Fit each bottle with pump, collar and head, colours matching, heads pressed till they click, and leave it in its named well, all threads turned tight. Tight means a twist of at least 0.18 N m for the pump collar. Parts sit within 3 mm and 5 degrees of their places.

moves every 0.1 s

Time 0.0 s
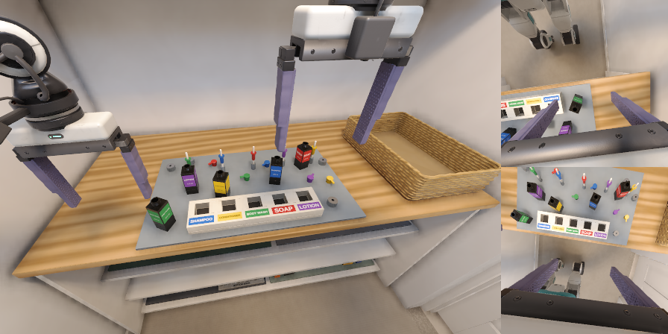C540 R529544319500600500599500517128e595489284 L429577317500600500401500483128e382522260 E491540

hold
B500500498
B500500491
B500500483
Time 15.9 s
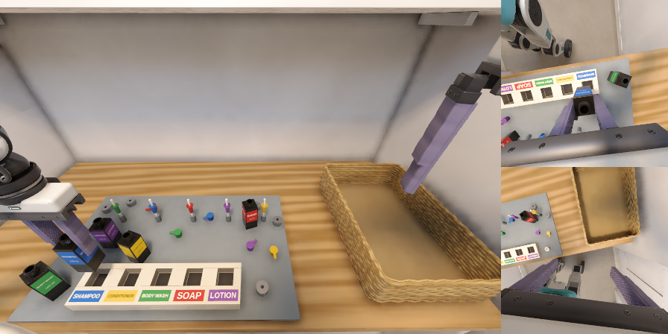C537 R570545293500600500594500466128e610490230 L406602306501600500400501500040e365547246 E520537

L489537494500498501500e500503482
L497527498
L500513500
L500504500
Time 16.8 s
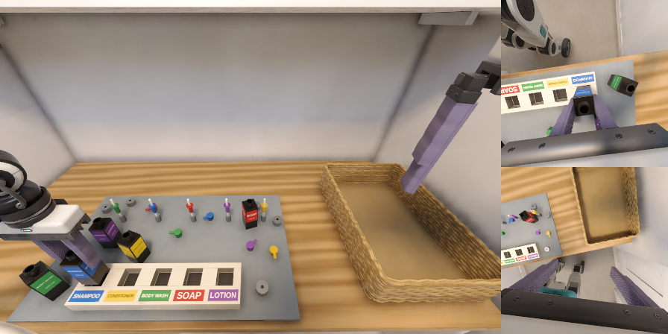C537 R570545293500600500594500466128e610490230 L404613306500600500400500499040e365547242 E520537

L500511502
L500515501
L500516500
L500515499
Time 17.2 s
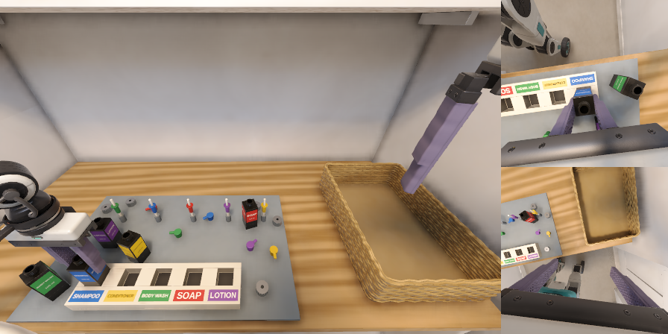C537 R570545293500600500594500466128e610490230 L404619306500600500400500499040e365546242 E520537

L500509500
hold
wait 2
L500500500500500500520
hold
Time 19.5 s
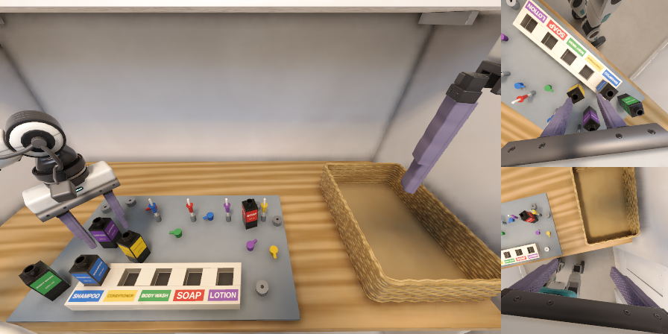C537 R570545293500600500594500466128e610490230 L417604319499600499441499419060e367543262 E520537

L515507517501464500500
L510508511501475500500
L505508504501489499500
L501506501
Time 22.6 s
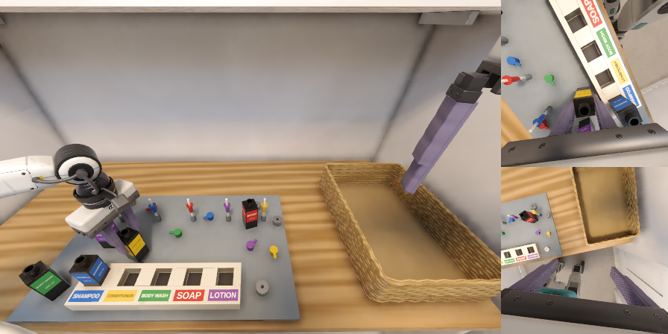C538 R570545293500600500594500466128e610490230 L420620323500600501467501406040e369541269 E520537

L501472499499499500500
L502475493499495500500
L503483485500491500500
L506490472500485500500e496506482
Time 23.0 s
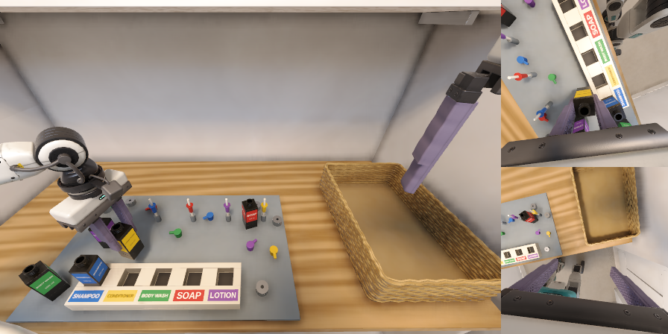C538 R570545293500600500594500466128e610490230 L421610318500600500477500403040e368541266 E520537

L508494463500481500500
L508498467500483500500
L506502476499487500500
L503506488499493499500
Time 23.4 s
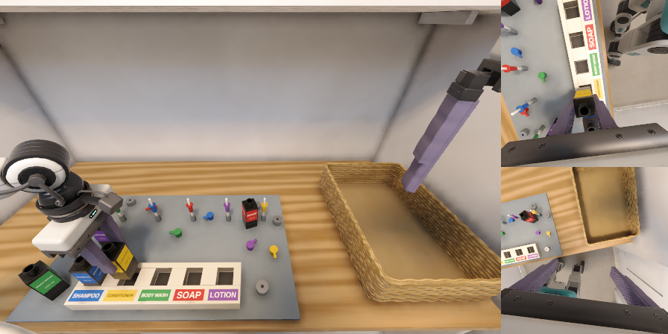C537 R570545293500600500594500466128e609490230 L424610306500600501500501400040e366542259 E520537

L501507496
L500504499
L500501500
hold
hold
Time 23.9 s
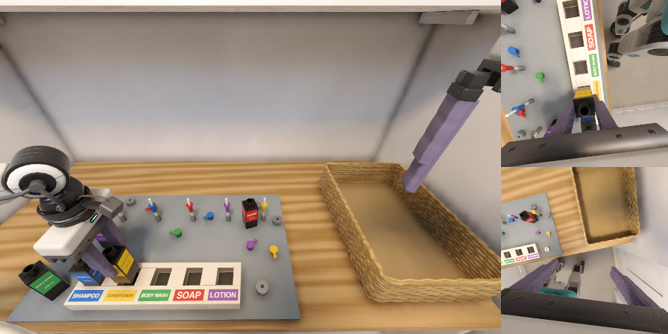C537 R570545293500600500594500466128e609490230 L424611305500600500500500400040e366542258 E520537

L500505500500499501500
L500510500
L499513500
L500515500
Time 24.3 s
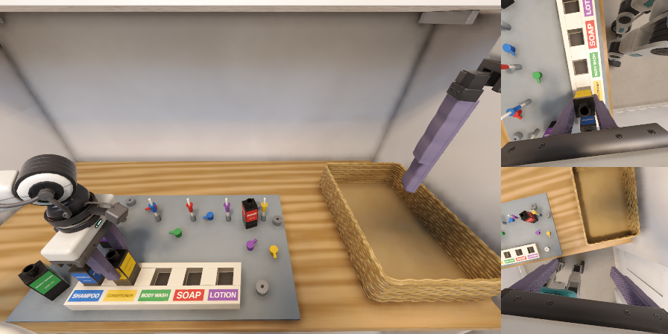C538 R570545293500600500594500466128e609490230 L424616305499600500501500400040e366542258 E520537

L500515500
L500512500
L500506500
hold
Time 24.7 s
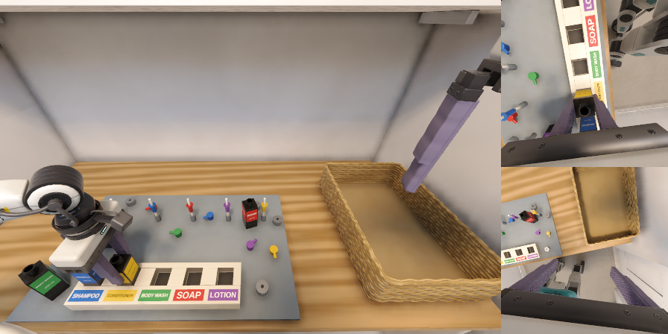C537 R570545293500600500594500466128e609490230 L424621305499600500501500400040e366542259 E520537

L500500500
hold
L500500500500500500520
hold
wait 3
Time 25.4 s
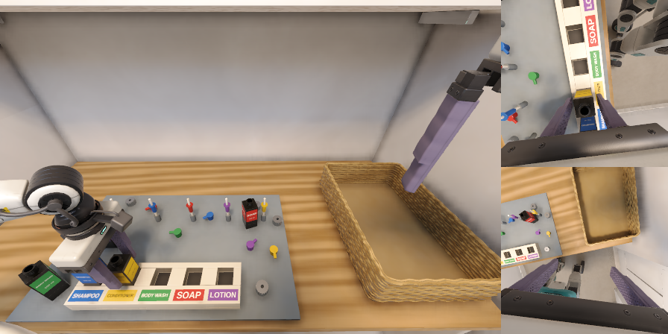C537 R570545293500600500594500466128e609490230 L424621305499600500501500400060e366542259 E520537

hold
L500499500
L500493500
L500484500
L500471500
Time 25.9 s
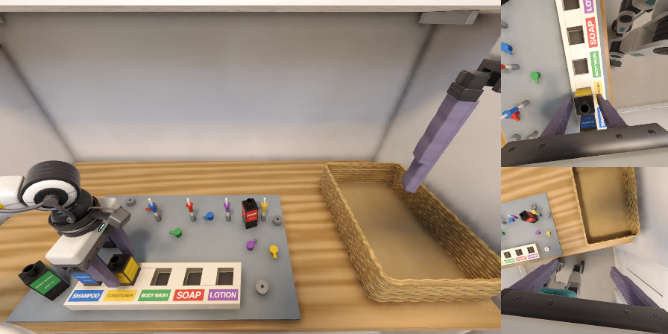C537 R570545293500600500594500466128e609490230 L424617305499600500501500400060e366542258 E520537

L500463500e501504499
L498467500e500505499
L494477499499502500500e499504496
L481487498499506500500
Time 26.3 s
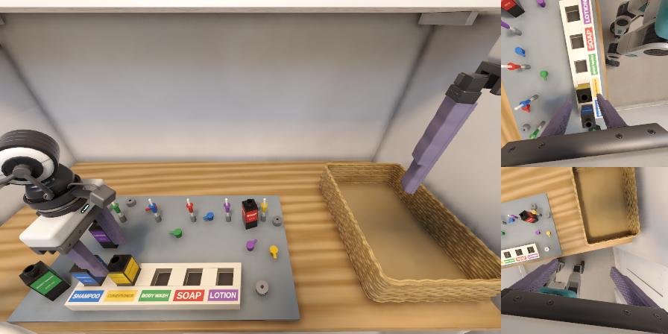C537 R570545293500600500594500466128e610490230 L423604305500600500500500400060e366544257 E520537

L467493498500511500500
L457497496500513500500
L452499496500514501500e500510463
L451500496500515501500e501503465
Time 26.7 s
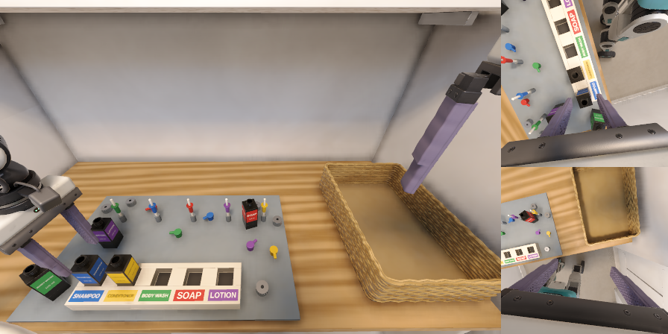C537 R570545293500600500594500466128e610490230 L406602304500600500482500402060e365548242 E520537

L451502496500516501500e502497468
L451503497500515501500
L453505497500515501500
L461508497500513501500
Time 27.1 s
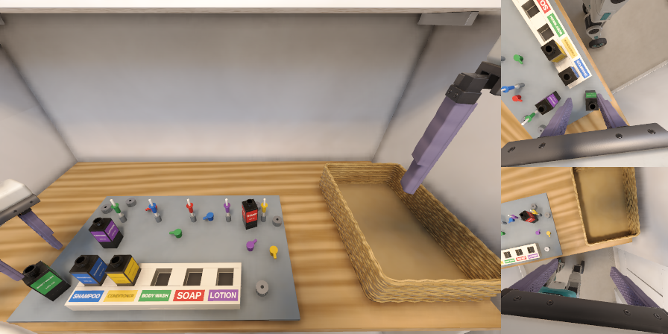C537 R570545293500600500594500466128e610490230 L384603302500600500460500408060e366547230 E520537

L473509498500509501500
L486509499500505501500
L496508500e501505499
Le500503500
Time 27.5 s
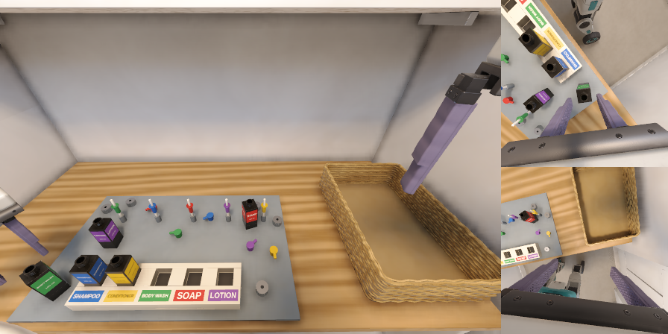C537 R570546293500600500594500466128e610490230 L377607301499600500452500412060e367548227 E520537

hold
L500500500
hold
L500502500
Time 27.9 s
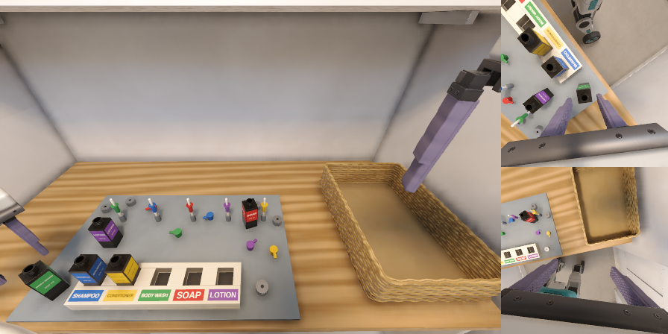C537 R570545293500600500594500466128e609490230 L377607301499600500452500412060e367547227 E520537

L501509500
L501518500500501499500
L500528500e501504499
L499534500e501505501
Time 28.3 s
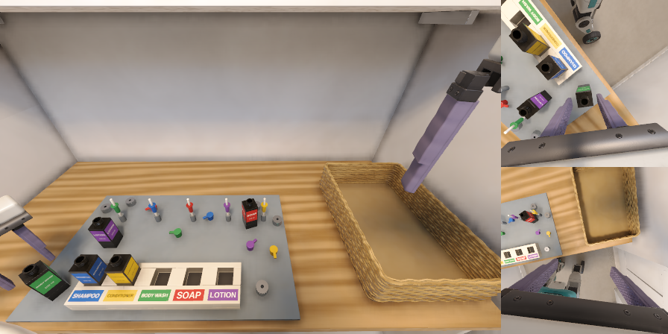C537 R570545293500600500594500466128e609490230 L377615301500600500451500413060e367547227 E520537

L500529500
L500518500
L500508500
hold
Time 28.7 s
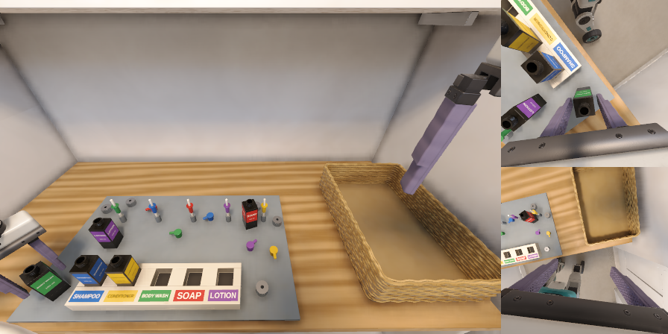C537 R570546293500600500594500466128e610490230 L377624301500600500451500413060e367548227 E520537

hold
L500500500500500500475
hold
hold
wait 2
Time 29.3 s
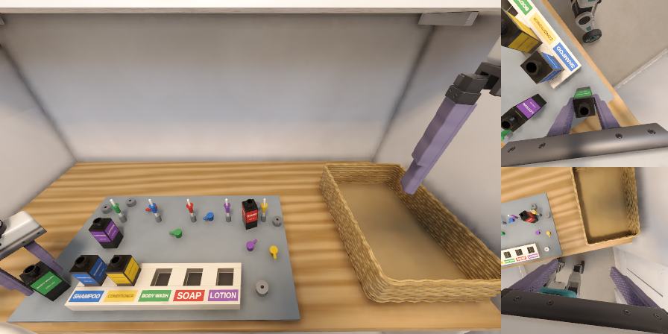C537 R570546293500600500594500466128e610490230 L377624301500600500451500413039e367548227 E520537

hold
hold
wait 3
L500491500
L501479500500499500500
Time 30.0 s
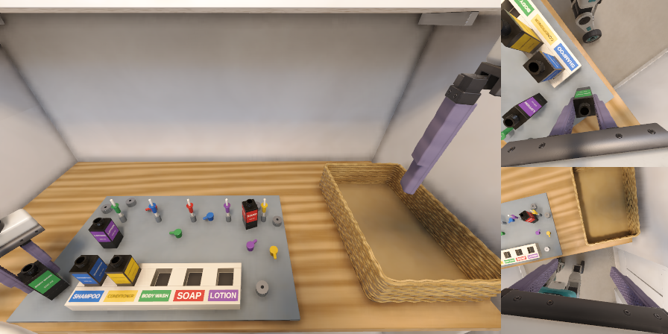C538 R570545293500600500594500466128e610490230 L377622301500600500451500413039e367548227 E520537

L504465500500496500500e500500500
L508454501500494500500e499500503
L515450501500493500500e498496507
L523451501499492500500e496485511
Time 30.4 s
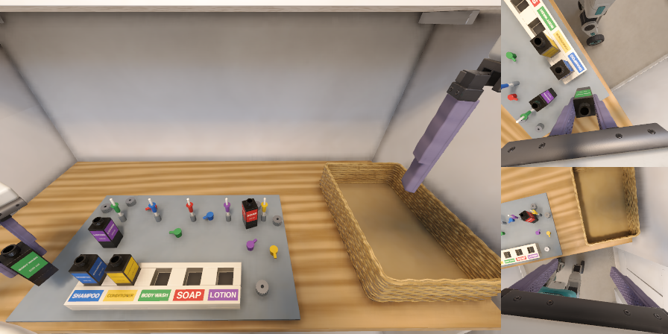C537 R570545293500600500594500466128e610490230 L382601302500600501460501408039e367546228 E520537

Re501500500 L530456502499492500500e496475515
Re501500500 L537462502499493500500e497471518
L544469502500493500500e498473521
L548476503500492499500e499480528
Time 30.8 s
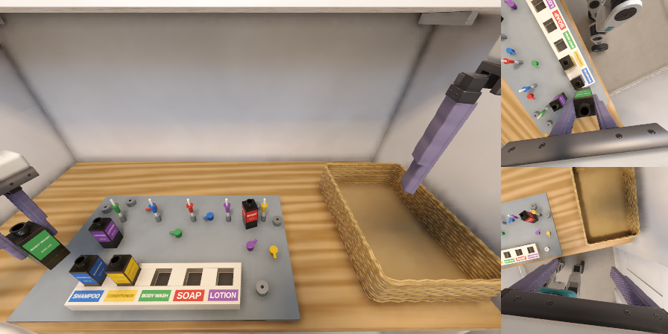C537 R570545293500600500594500466128e610490230 L399586303499600500471500404039e365535236 E520537

L551484504500492499500e499488534
L552491504500492499500e500498541
L553499503500492499500
L553507503500493499500
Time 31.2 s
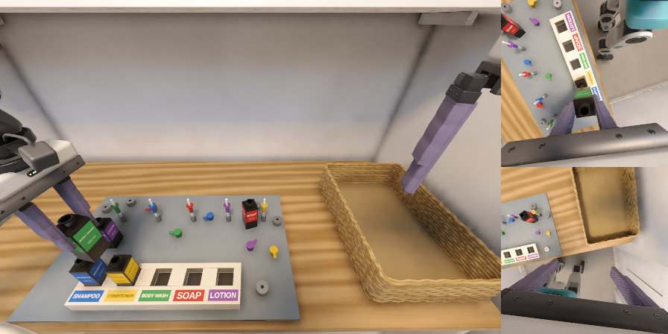C537 R570545293500600500594500466128e610490230 L422583304499600500482500402039e366533255 E520537

L550518503500493499500
L545526503500492499500
L537535503500492499500
L529542502500492499500
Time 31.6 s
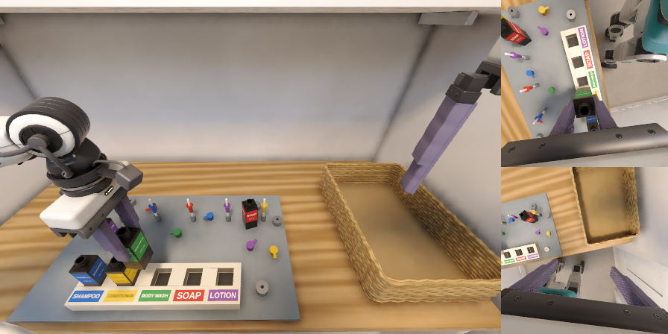C538 R570545293500600500594500466128e610490230 L440597305500600499493499400039e371539275 E520537

L519544501501493500500
L509541501501494500500
L503527501500496499500
L500513500
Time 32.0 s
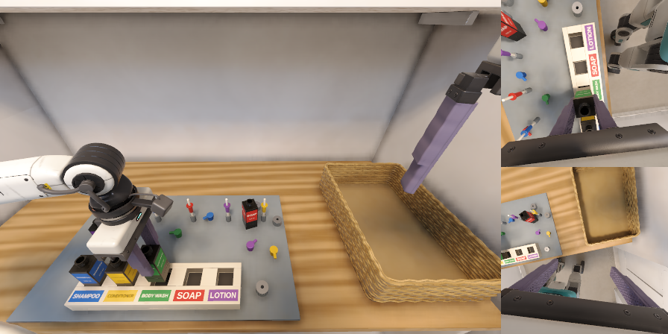C538 R570545293500600500594500466128e610490230 L444611306500600500501500400039e374543280 E520537

L499504500
hold
hold
L500504500501500501500
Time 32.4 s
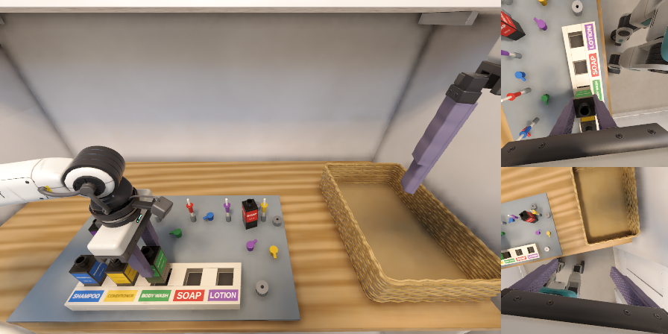C537 R570545293500600500594500466128e610490230 L444612306500600500501500400039e373543280 E520537

L501510500
L501514500
L500515500
L500514500
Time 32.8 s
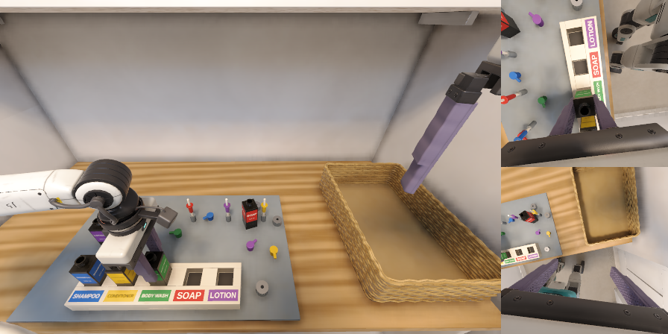C537 R570545293500600500594500466128e610490230 L444619306499600500501500400039e374544281 E520537

L500512500
L500507500
hold
hold
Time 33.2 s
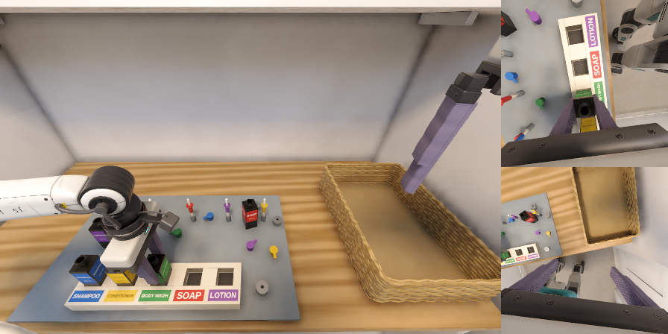C537 R570545293500600500594500466128e610490230 L444621306499600500501500400039e374545281 E520537

hold
L499500499500499500520
hold
L500500500
L500500500
